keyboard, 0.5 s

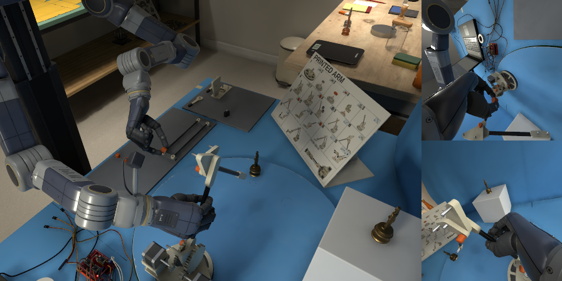R -17 579 474, 46 52 72, 84 2 -55, 1, tips 15 38 124, 21 52 125, 4 54 125, -12 56 121, -27 52 109. L -135 573 646, 72 54 -44, 67 -40 63, 4, tips 15 -33 124, 16 -58 125, 6 -45 63, -10 -42 56, -22 -42 51. Base. Camera 816, 0 65 76, 100 1 0

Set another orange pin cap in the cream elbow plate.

R> x1 L> d47 r61 s61 k9 e3 l18 x4
